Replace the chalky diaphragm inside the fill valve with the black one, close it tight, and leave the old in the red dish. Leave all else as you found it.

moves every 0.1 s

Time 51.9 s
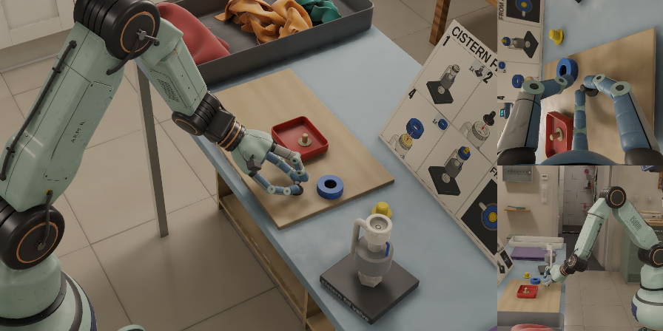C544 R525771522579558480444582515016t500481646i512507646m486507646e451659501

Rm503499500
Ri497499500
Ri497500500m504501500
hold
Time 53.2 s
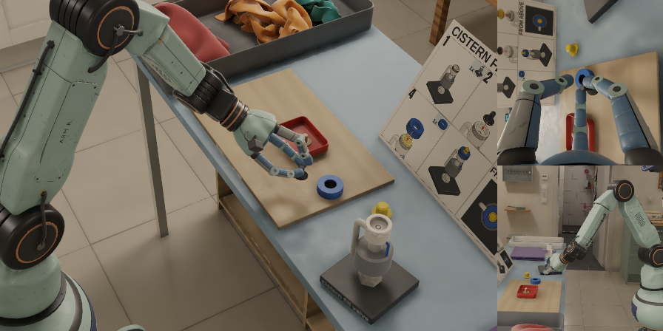C544 R527754518578558476445582518016t500481646i511507648m487509649e445651492

R516463472500508501500
R519466467499508500500
R519468466499509500500
R519469465500510500500
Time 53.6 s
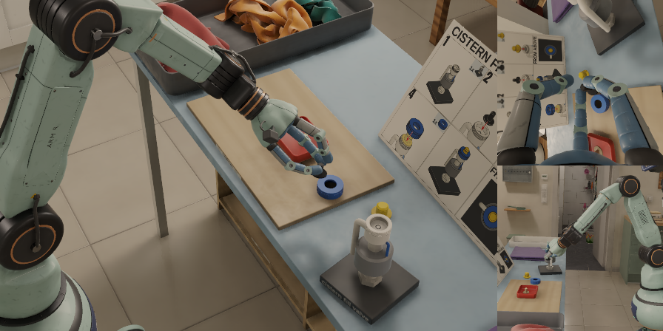C544 R535740504574558466447581524016t500481646i511507648m487509649e440645483

R520469465500509499500
R521471464499509499500
R521475463499509499500
R523480460499509499500
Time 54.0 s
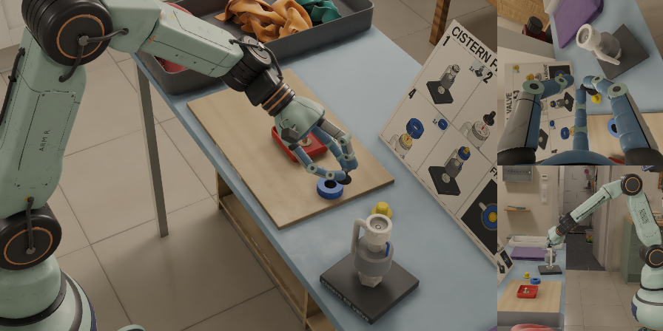C544 R544728487569558456451582531016t500481646i511507648m487509649e439643477

R524486458499508499500
R524493458499507499500
R523499460499506499500
R518507469499504499500
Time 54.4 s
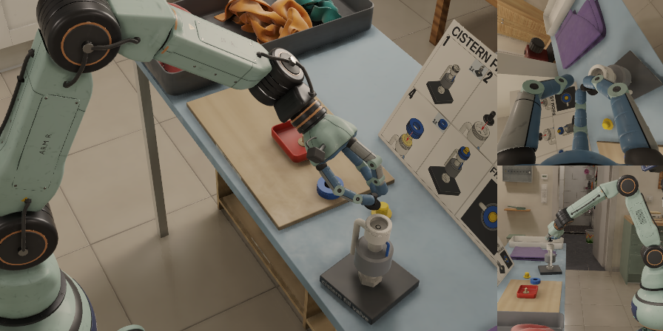C544 R554726469565557449455582535016t500481646i511507648m487509649e443645475

R511513481500502499500
R505510491
hold
hold
hold
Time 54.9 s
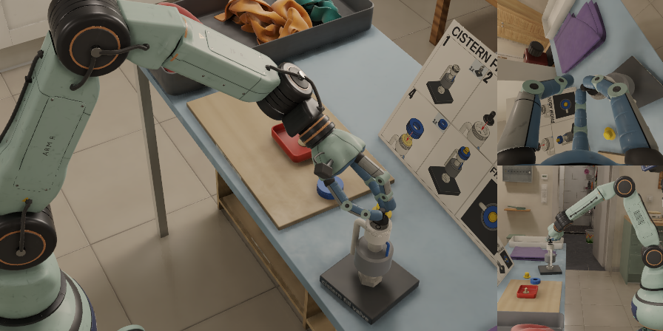C544 R556729466565556448456583535016t500481646i511507648m487509649e446646475

R501507501
R501513502
R501512502
R500509501
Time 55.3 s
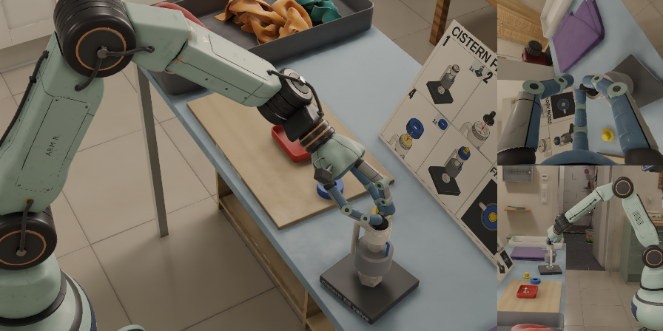C544 R556733466565556448456583535015t500481646i512505648m488508648e448647476

R501506500i498500499m502497498
Rm502495498
Rm503494498
R500500500m504494497
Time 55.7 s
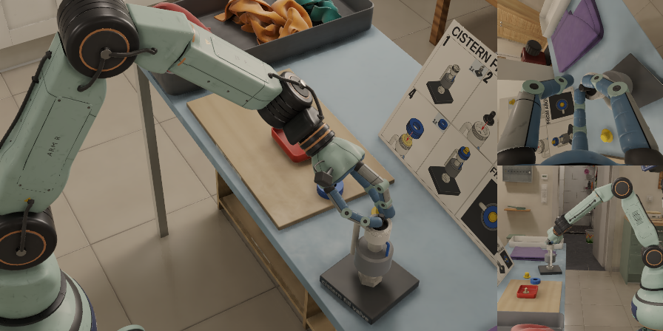C544 R556734466565556448456583535014t500481646i512505647m487506648e449648476

Ri499500499m504497498
Ri499500500m501501500
R500499500t500499500i500501500m498503501
R500498500t500496500i502502500m496504501
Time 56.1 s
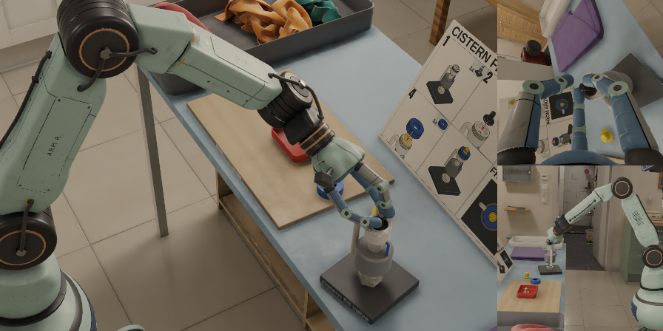C544 R556734466565556448456583535015t500481646i513505648m488505648e449648476

R500498500t500494500i504503500m495504500
R500498500t500484500i517511499m483511499
R500497500t500489500i515510499m485510499
R497489502t500494500m489507499
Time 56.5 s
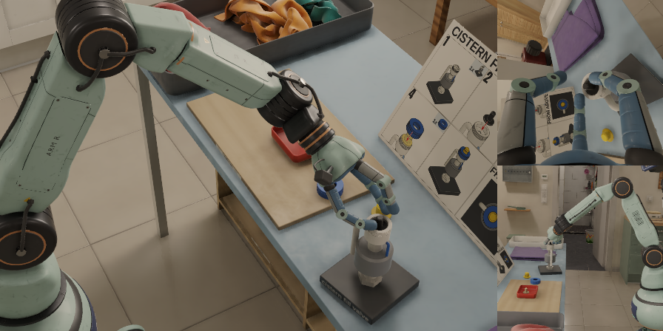C544 R556733466565556448456583535043t500467646i524513647m475514647e448647476

R494481507501501500500i504503500
R495480517507504501500m499501500
R499486527514508502500i500501500
R506504534521513504500
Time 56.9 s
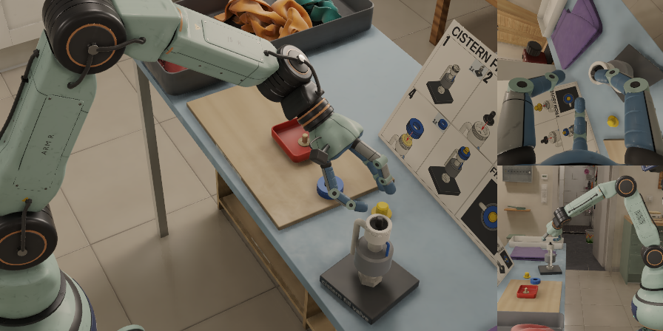C544 R555726473561562451458578547050t500467647i529516647m471516647e445646476

R512520537526516506500
R516526535528519508500
R515525532528520510500
R514525532527522511500
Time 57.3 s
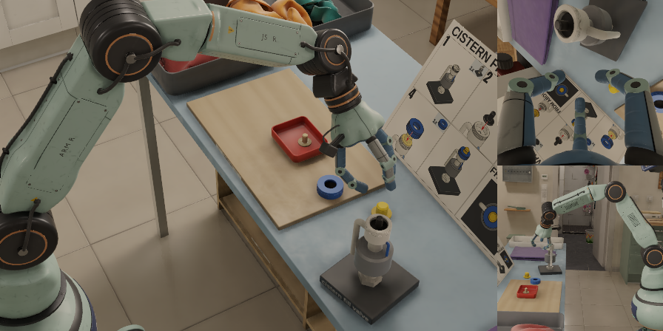C544 R560736489540585466470547583050t500467646i529517647m471517647e458654480

R514525531525523512500
R515529531523524514500
R515533529521524514500
R512540523518524514500
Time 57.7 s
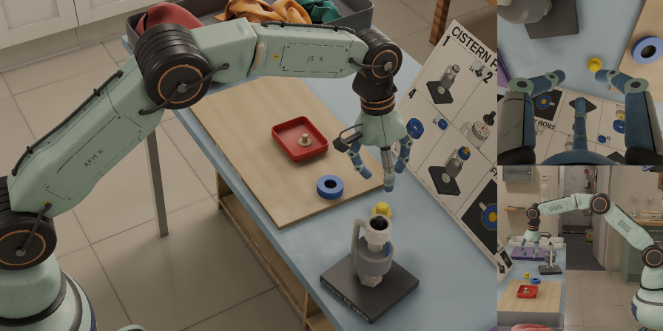C544 R565749503514598488498513599050t500467646i529517647m471517647e475671484

R508542514513521512500
R505539507508513508500
R502531502504506503500
R500517500
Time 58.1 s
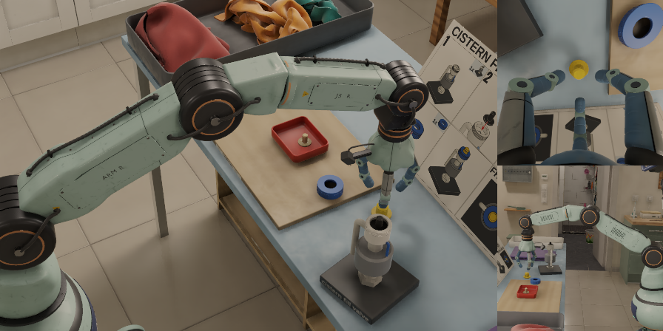C544 R567765508500600499518501598050t500467646i529517647m471517647e485686484

hold
hold
hold
R501510498t500505500i496497500m505497500
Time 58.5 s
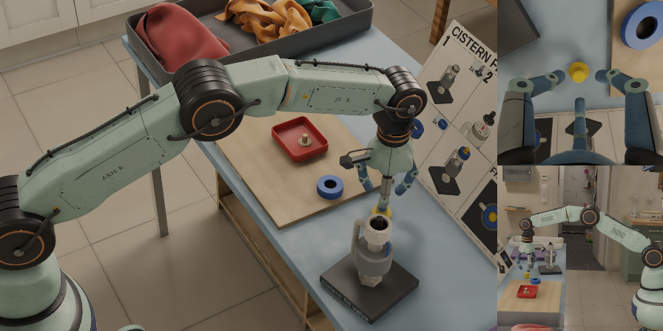C544 R567766508501600500518500598050t500467646i528517647m471516647e485686484

R501520497
R501522498t500505500i496497500m505497500
R501517499t500505500i496498500m505497500
R500510500t500505500i496498500m505497500
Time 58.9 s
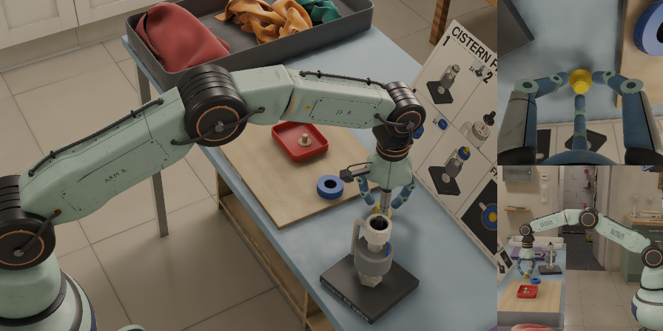C544 R567775507500600500518500598036t500474646i524513647m477513647e486688484

Rt500505500i496498500m505497500
Rt500505500i496498500m505497500
Rt500505500i496498500m505497500
Rt500505500i496498500m505497500
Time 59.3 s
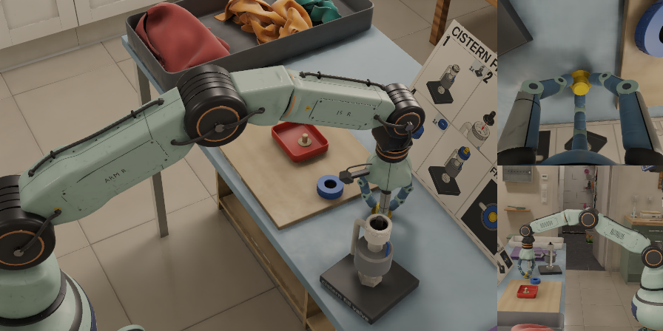C544 R567775507500600500518500598024t500480646i519511647m483510647e486689484

Rt500505500i496497500m505497500
Rt500505500i496497500m505497499
Rt500501500i498499500m503499499
Rt500505497i492496496m508495495
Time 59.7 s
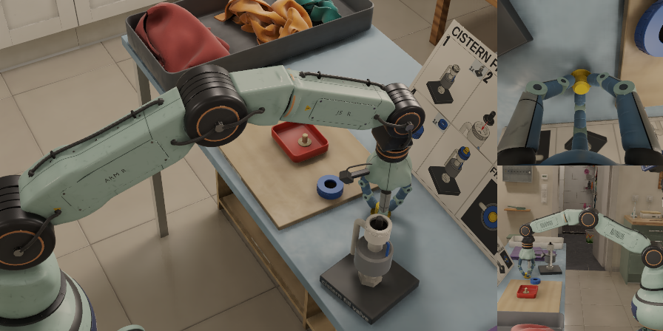C544 R567775507500600500518500598020t500483647i517510647m485508647e486689484

Rt500510494i486492492m514492491
Rt500513493i483490490m517490490
Ri484491491m516491491
R500498500
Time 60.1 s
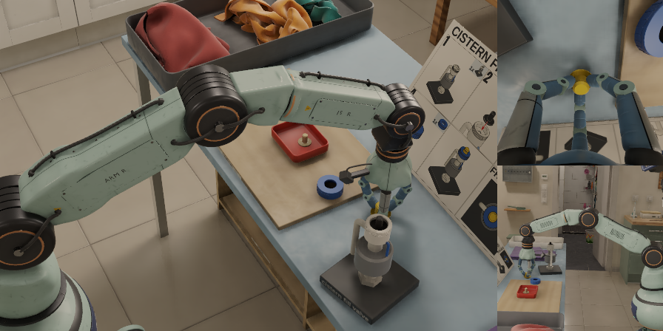C544 R567775507500600500518500598017t500484646i516510646m487507646e486689484

R500488499
R499475499500501500500
R499462496500503500500
R498453492500504501500
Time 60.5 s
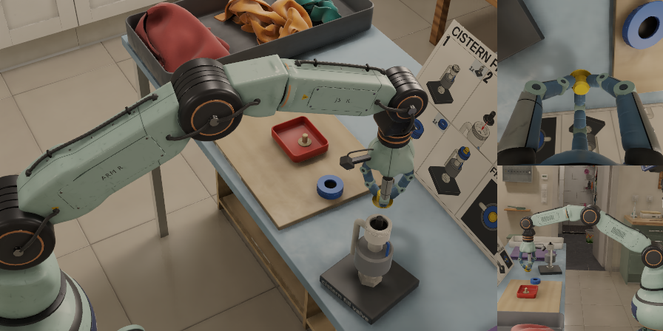C544 R567763506500600500521500598017t500484646i516510646m487507646e484685483

R497449488500505501500
R496450485500506500500
R495450482500507500500
R494451480500507501500
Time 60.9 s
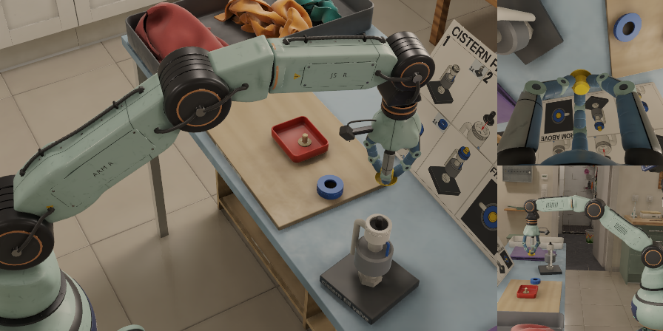C544 R565740499500600500530500595017t500484646i516510646m487507646e480677480

R494455475500507501500i485490491m515492492
R493460470500507500500
R491470462500507500500
R489480455499507501500
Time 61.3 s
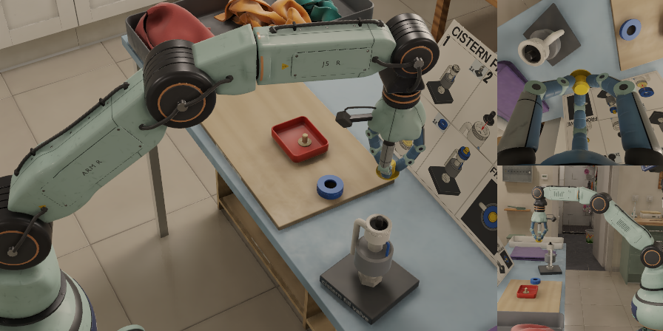C544 R562725484500600500540500591017t500484646i516509646m486507646e476669473

R488491452499506501500
R488498454500505500500
R491506463500504500500
R494511475
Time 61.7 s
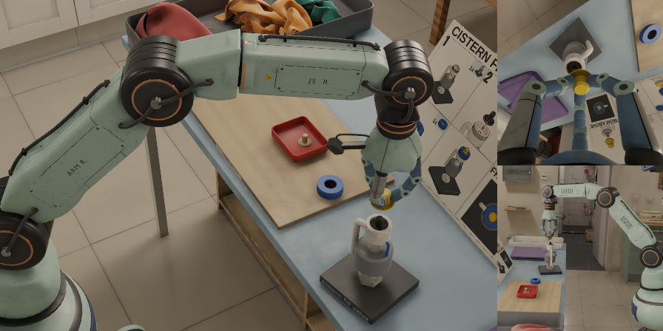C544 R557725466500600500547500588017t500484646i516509646m486507646e470662466

R497510488499501500500
hold
hold
hold
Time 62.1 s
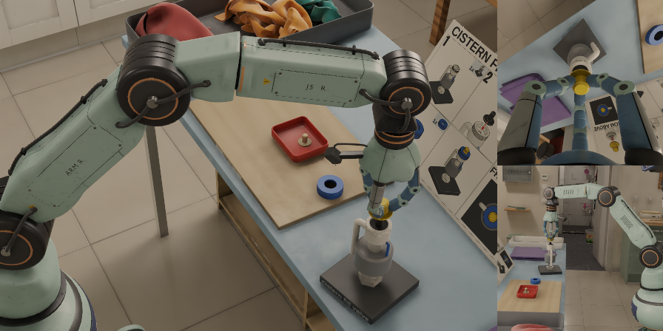C544 R556727465500600500547500588017t500484646i516509646m486507646e469661465

R501505500500499500500
R501510499500498500500i486489491
R501512499500495500500
R500512500500491500500
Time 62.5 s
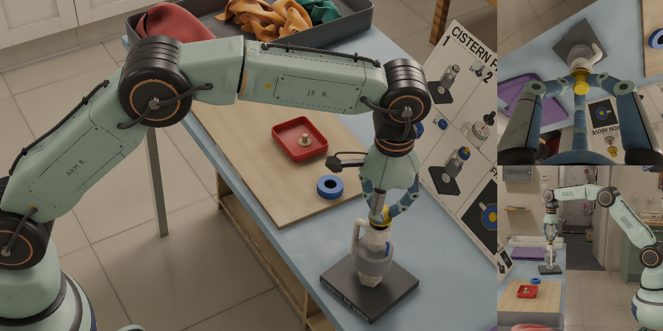C544 R557731464500600500542500591017t500484646i516509646m487507646e470661465

R500509501500485500500
R500507500500480500500
R500505500500477500500
R500503500500477500500
